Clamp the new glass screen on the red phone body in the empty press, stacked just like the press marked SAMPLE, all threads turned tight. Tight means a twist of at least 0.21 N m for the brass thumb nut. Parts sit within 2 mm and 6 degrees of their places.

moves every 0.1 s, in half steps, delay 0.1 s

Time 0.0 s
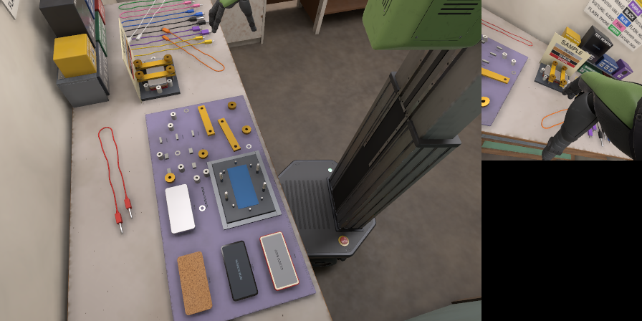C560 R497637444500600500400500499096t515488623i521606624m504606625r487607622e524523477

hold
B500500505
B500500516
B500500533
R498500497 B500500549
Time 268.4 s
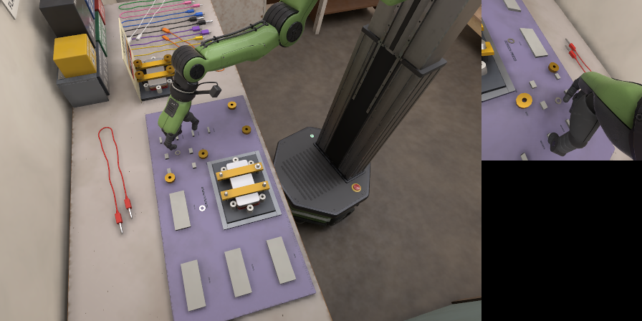C560 R463672369510599511433515427042t515507619i515586619m506543574r490540566e531622425

R500500500500500500500
hold
R499502496
R497504492
R495508486
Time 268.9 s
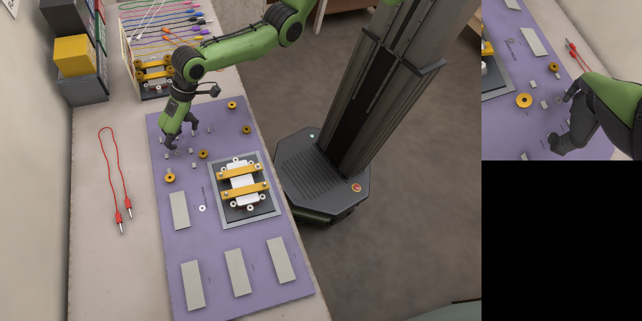C560 R462672369511599511433516427042t515507619i515586619m506543574r490540566e531622425

R496512483
R496514483500500500500
R498518489
R499514496500500500500
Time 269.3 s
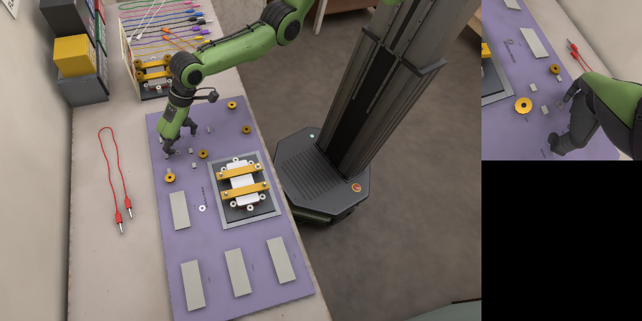C560 R461674366511599511433516427042t515507619i515586619m506543574r490540566e529619423

R501506497
R503502501
hold
R506502505
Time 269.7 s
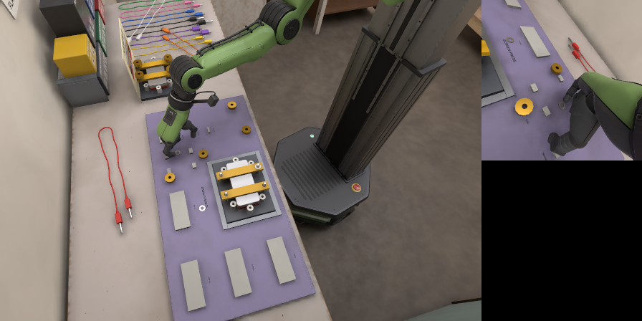C560 R461676365511599511433515427042t515507619i515586619m506543574r490540566e528619423

R508502509
R511502512
R511502512
R508502509
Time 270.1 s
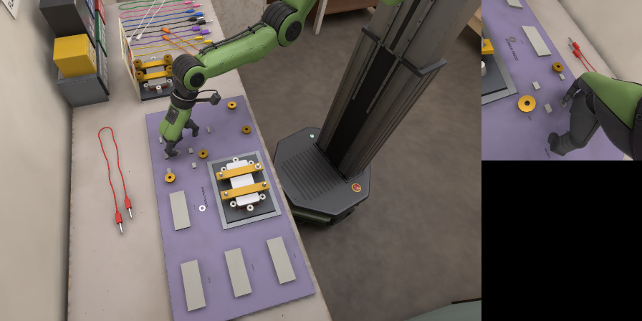C560 R463676366511599511433515427043t515507619i515587619m506543574r490540566e530621424

R505502507i501499501
R503502505
hold
R501494502500500500500i501497500
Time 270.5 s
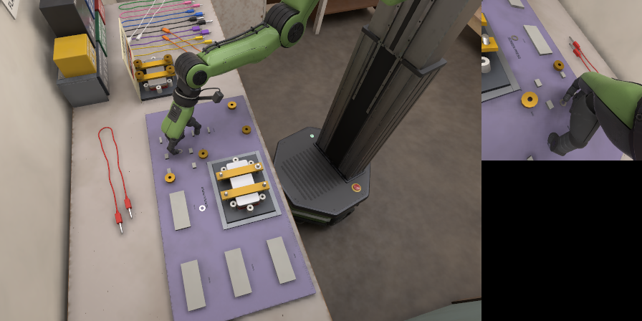C560 R464676368511599511433515427043t515507619i515588620m506543574r490540566e532622425

R497482499498502501500t500501499i501495498
R492480496495504503500t501508490i501489487
R488492493493504507500t501512488i501489488
R485504493492506510500t501510490i501491492
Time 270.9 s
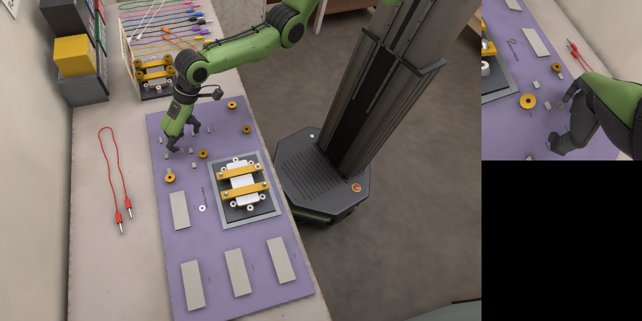C560 R463674367510599509432513428037t516510617i516581616m506543574r490540566e532623425

R483508492491506511500t501509495i501491498
R483510492491506511500t500504499i500495500
R485510493491506511500i500495500
R489506495493504507500t500501500
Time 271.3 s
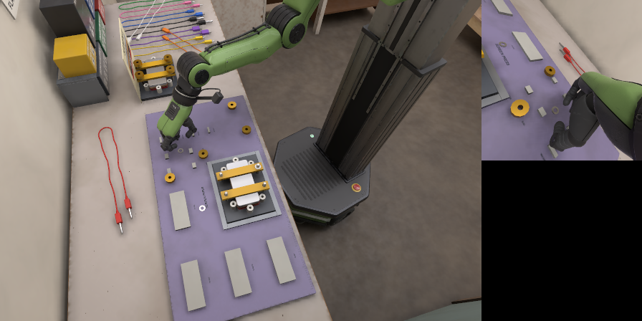C560 R460675366503600502429504430019t517522606i517569608m506543574r490540566e533624426

R496502498496502505500
Rt501504500
Rt500501499i500498499
Rt500501500i500500499
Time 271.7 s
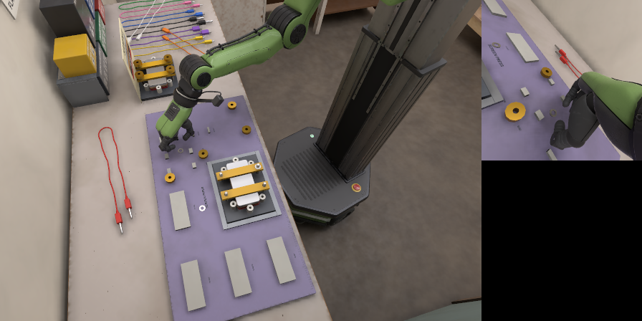C560 R458676365499600499427498431016t517524607i517567608m506543574r490540566e534625427

Rt500500499i500499499
R500502500t500503499i500497499m500500498r500500498
R501510494500498500500m500500497r500500497
R503520486t500500501i500501501m500500499r500500499
R501526484500498500500t500500501m500500502r500500502
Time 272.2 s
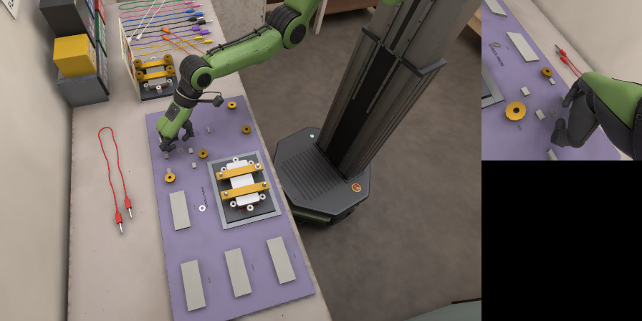C560 R459676365499600499428498431012t517527605i518565607m506543572r490540564e534625427

R500526490
R501518494
hold
hold
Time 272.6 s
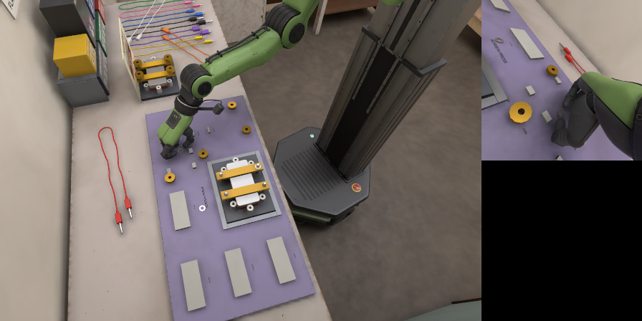C560 R459681362499600499428498430012t517527606i518566607m506543574r490540566e533623425

hold
Rt501505500i500496500
hold
Ri500495500
Ri500495500
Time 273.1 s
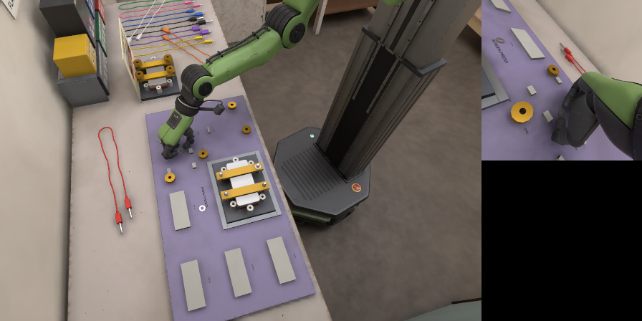C560 R459681362498600499428498430009t517529606i518564608m506543574r490540566e533623425

Rt500502500
Rt500502500i501495500
R501504502t500503500i501495500
Rt500504500
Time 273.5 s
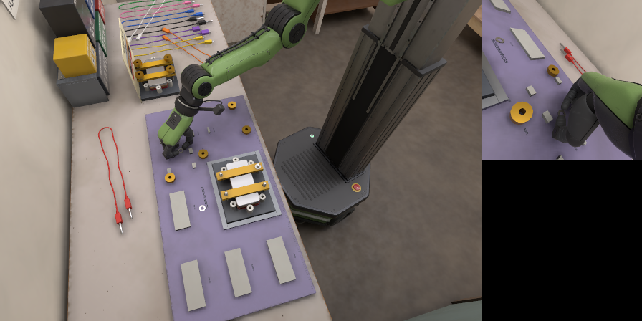C560 R459681362499600499428498430004t517532606i518559608m506543574r490540566e532623425

Rt500500499i500499500
Rt500502498i500497498m500500498r500500498
Rm500500497r500500497
Rt500504499m500500497
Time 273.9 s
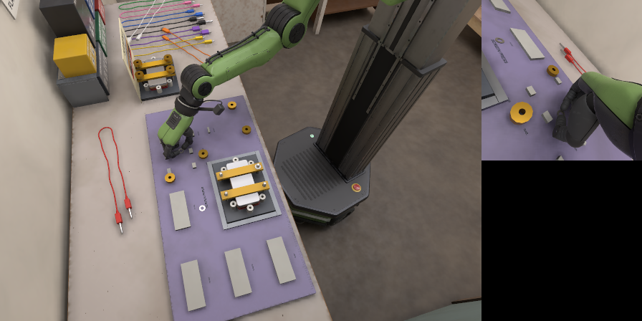C560 R459681362499600499428498430003t517532606i519558608m506543574r490540566e533623425

Rt500503499m500500497r500500497
Rm500500497r500500497
Rm500500497
R501502502m500500497r500501498
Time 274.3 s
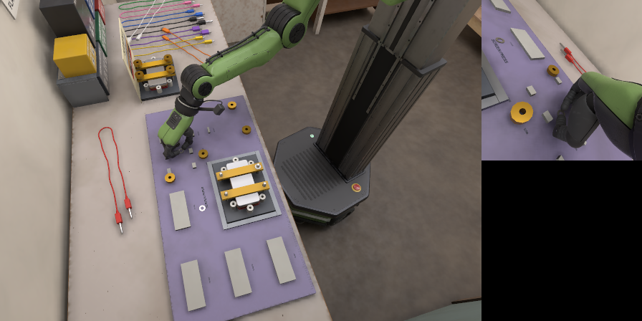C560 R459681362499600499428498430003t518533606i518558608m506543569r490541562e533623425

R501492502
R500478500
R500454500500498500500m500501499r500501499
R500436500t500502499m500501500
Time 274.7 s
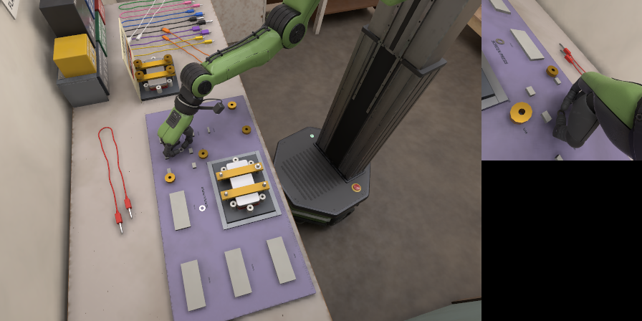C560 R459679362499600499428498430003t518533607i518558608m506543567r490541560e533624425

R500422500500498500500m500501501r500500501
R499424498500498500500
R500454500
R500484500
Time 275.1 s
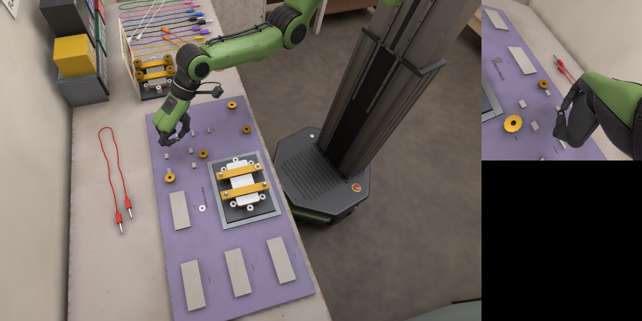C560 R459665362499600498430498429003t518533607i518558608m506544567r490542560e533623425

hold
hold
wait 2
B499500506
B497500520
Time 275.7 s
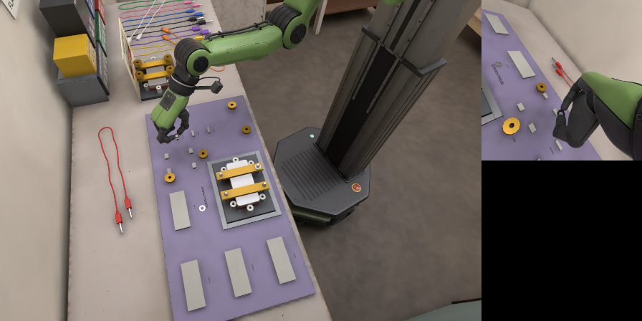C560 R459663362499600499430498429003t518533607i518558608m506544567r490542560e533623424

R502500499 B495500538
R504500495 B492500553
B490499564
B490499569
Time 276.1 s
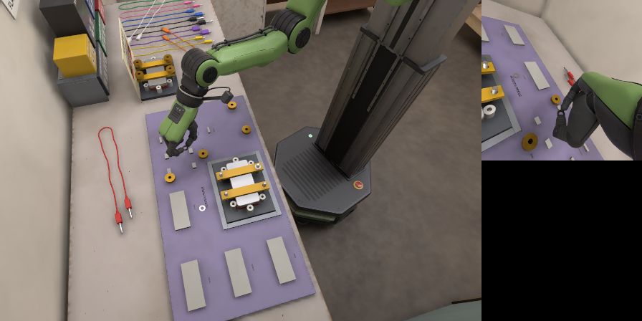C560 R468663350499600498437498423003t518533607i518558608m506544567r490542560e536623418

B490499568
B491499561
B492500551
R501500502500500500500 B495500535
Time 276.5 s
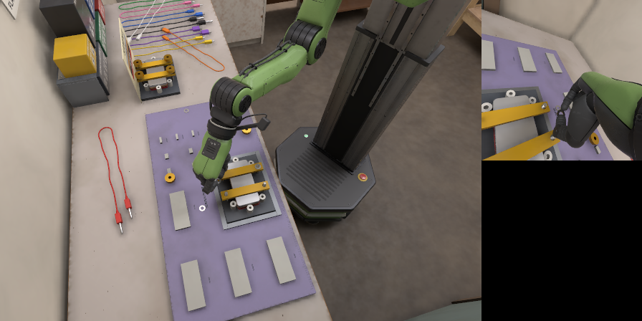C560 R491663326500600498453498412003t518533607i518558608m506544567r490542560e544623407

B498500517
R498500501
R496500501
R498500501
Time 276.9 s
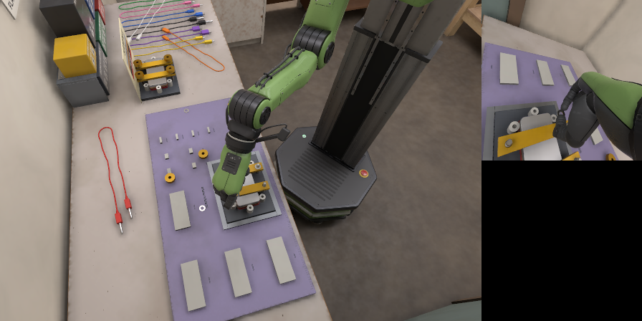C560 R499663320500600498459498409003t518533607i518558608m506544567r490542560e547623404

hold
hold
hold
hold
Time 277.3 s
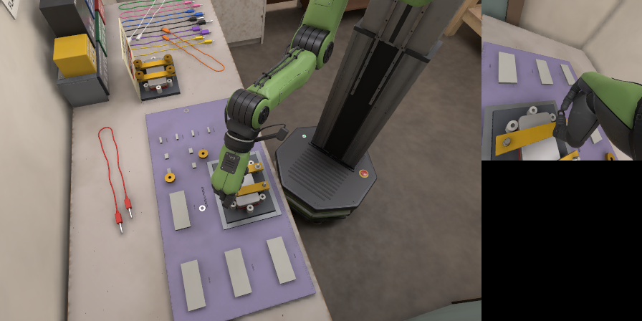C560 R499663320500600498458498409003t518533607i518558608m506544567r490542560e547623404

R496498505500502500500
R493496515500504500500
R485494527500508500500
R477492540500512500500
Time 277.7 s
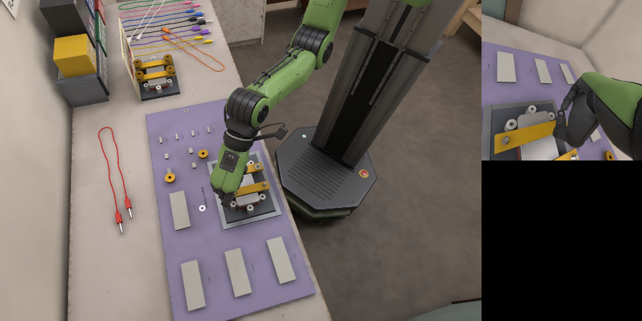C560 R498662321500600498457498410003t518533607i518558608m506544567r490542560e547624405

R465496555500516500500
R460506566501518502500
R467516551500516500500
R481524532502510499500
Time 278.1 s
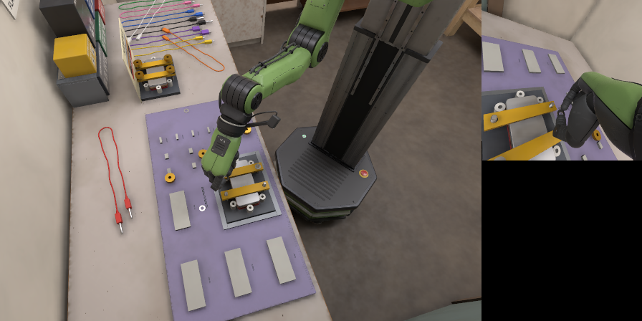C560 R492662332499600498448498415003t518533607i518558608m506544567r490542560e546628412

R490518514502506499500
hold
hold
R500500500
